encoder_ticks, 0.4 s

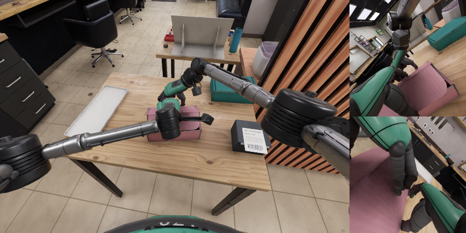R joints 69 8 -76 41 101 -61 -68, 573 19 67, 2 0 -100, 4 100 0, 67, tips 10 7 124, 21 90 125, 6 89 125, -10 41 62, -22 40 56. L joints 49 29 -76 113 3 -86 79, 464 11 113, 23 0 -97, -97 -5 -23, 96, tips 16 19 121, 21 -99 126, 4 -104 126, -12 -99 122, -28 -98 106. Torso joints 338. Base. Head 1 48. Camera 96 1 571, 64 1 -77, 2 -100 0
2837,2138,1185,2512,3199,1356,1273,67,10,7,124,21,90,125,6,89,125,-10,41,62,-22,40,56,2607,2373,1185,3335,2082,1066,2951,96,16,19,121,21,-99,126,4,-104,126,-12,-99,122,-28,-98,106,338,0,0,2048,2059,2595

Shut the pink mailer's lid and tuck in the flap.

2835,2143,1184,2521,3198,1356,1273,71,15,4,125,24,90,125,6,90,125,-10,40,64,-21,40,57,2618,2368,1171,3287,2058,1107,2964,80,15,5,125,21,-99,126,4,-103,126,-12,-98,122,-28,-98,106,339,0,0,2048,2059,2595
